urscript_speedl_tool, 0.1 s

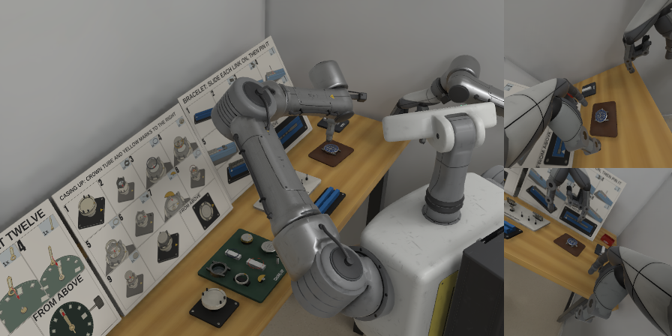R 419 1049 1597, -8 99 -11, -83 -1 56, 49, tips 11 6 134, 16 96 136, 7 47 80, -11 44 71. L 210 1003 1561, 0 100 2, -17 2 -99, 49, tips 11 -6 134, 16 -96 135, 7 -47 80, -11 -43 71. Base. Camera 1120, 0 59 81, 100 0 0

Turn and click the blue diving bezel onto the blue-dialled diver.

halt
